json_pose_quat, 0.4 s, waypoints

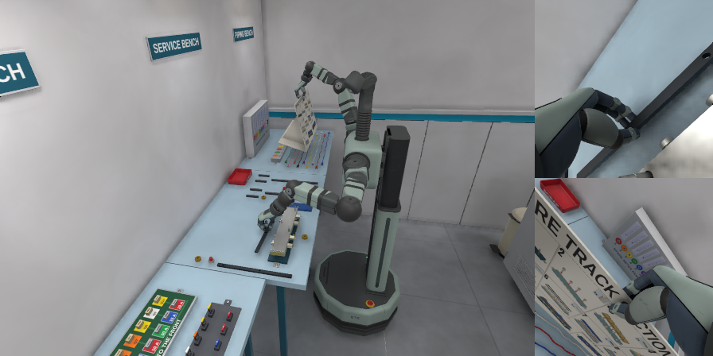R 418 -482 386, -25 0 -97, 97 0 -25, 0, tips 13 31 104, 18 41 105, 3 42 105, -11 41 102. L 438 400 26, -1 0 -100, -100 0 1, 9, tips 12 -27 105, 21 -48 106, 5 -49 105, -8 -35 48. Base. Camera 126 1380 842, 25 -84 -48, -96 -26 -6
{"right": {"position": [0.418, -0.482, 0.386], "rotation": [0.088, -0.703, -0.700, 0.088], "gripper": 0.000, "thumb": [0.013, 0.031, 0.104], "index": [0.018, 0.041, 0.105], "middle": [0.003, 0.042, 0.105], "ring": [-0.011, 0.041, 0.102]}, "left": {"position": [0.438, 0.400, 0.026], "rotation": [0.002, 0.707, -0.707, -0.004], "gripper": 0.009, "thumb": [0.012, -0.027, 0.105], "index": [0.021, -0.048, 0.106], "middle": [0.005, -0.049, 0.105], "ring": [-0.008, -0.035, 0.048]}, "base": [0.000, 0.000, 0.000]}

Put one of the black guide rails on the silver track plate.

{"right": {"position": [0.419, -0.481, 0.386], "rotation": [0.089, -0.703, -0.700, 0.088], "thumb": [0.015, 0.055, 0.094], "index": [0.015, 0.023, 0.095], "middle": [0.004, 0.039, 0.104], "ring": [-0.010, 0.037, 0.100]}, "left": {"position": [0.439, 0.402, 0.028], "rotation": [0.002, 0.708, -0.707, -0.004], "gripper": 0.000, "thumb": [0.015, -0.050, 0.096], "index": [0.018, -0.037, 0.101], "middle": [0.005, -0.040, 0.101], "ring": [-0.008, -0.036, 0.046]}}
